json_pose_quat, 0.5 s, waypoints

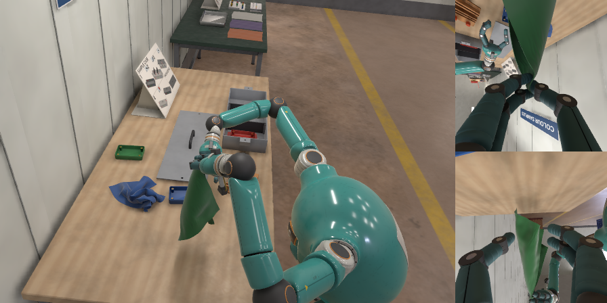R 487 -165 164, 1 88 -47, -100 1 0, 51, tips 0 -34 145, 12 33 147, -12 33 146. L 500 71 415, 48 -70 -52, 84 54 5, 0, tips 0 2 145, 12 -6 148, -12 3 144. Base. Camera 421 941 1087, 0 -81 -58, -99 -6 8
{"right": {"position": [0.487, -0.165, 0.164], "rotation": [0.367, -0.604, 0.608, 0.362], "gripper": 0.051, "thumb": [0.000, -0.034, 0.145], "index": [0.012, 0.033, 0.147], "middle": [-0.012, 0.033, 0.146]}, "left": {"position": [0.500, 0.071, 0.415], "rotation": [0.439, 0.427, 0.761, -0.215], "gripper": 0.000, "thumb": [0.000, 0.002, 0.145], "index": [0.012, -0.006, 0.148], "middle": [-0.012, 0.003, 0.144]}, "base": [0.000, 0.000, 0.000]}

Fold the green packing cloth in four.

{"right": {"index": [0.012, 0.034, 0.146], "middle": [-0.012, 0.034, 0.146]}, "left": {"thumb": [0.000, -0.025, 0.126], "index": [0.012, 0.021, 0.133], "middle": [-0.012, 0.020, 0.133]}}
